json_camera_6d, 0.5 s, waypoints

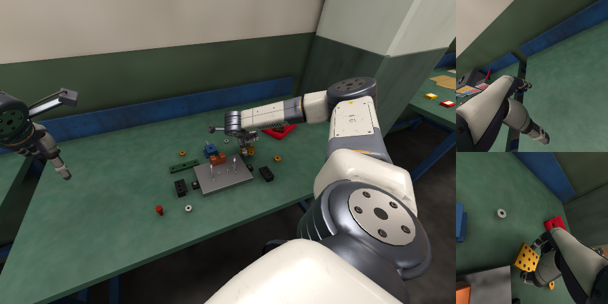R 84 -17 817, 25 74 62, 25 -67 70, 32, tips 15 13 124, 15 77 126, 6 44 63, -10 41 57, -22 41 52. L -412 25 458, 0 73 68, 72 47 -51, 96, tips 15 12 123, 21 -106 124, 4 -106 125, -13 -107 122, -28 -104 102. Base. Head -46 43. Camera 584, 0 -73 -68
{"right": {"position": [0.084, -0.017, 0.817], "rotation": [-0.935, 0.021, 0.355, 0.251, -0.668, 0.700], "gripper": 0.032, "thumb": [0.015, 0.013, 0.124], "index": [0.015, 0.077, 0.126], "middle": [0.006, 0.044, 0.063], "ring": [-0.010, 0.041, 0.057], "little": [-0.022, 0.041, 0.052]}, "left": {"position": [-0.412, 0.025, 0.458], "rotation": [0.694, -0.492, 0.526, 0.720, 0.474, -0.507], "gripper": 0.096, "thumb": [0.015, 0.012, 0.123], "index": [0.021, -0.106, 0.124], "middle": [0.004, -0.106, 0.125], "ring": [-0.013, -0.107, 0.122], "little": [-0.028, -0.104, 0.102]}, "base": [0.000, 0.000, 0.000], "head": [-0.803, 0.752]}

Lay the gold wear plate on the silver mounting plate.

{"right": {"position": [0.034, -0.035, 0.718], "rotation": [-0.966, 0.208, 0.150, -0.038, -0.693, 0.720], "gripper": 0.017, "thumb": [0.016, 0.029, 0.122], "index": [0.017, 0.061, 0.123], "middle": [0.006, 0.045, 0.063], "ring": [-0.010, 0.043, 0.056], "little": [-0.022, 0.042, 0.051]}, "left": {"position": [-0.412, 0.026, 0.457], "rotation": [0.694, -0.493, 0.525, 0.720, 0.474, -0.506], "gripper": 0.096, "thumb": [0.015, 0.012, 0.123], "index": [0.021, -0.106, 0.124], "middle": [0.004, -0.106, 0.125], "ring": [-0.013, -0.107, 0.122], "little": [-0.028, -0.104, 0.102]}, "base": [0.000, 0.000, 0.001], "head": [-0.803, 0.751]}
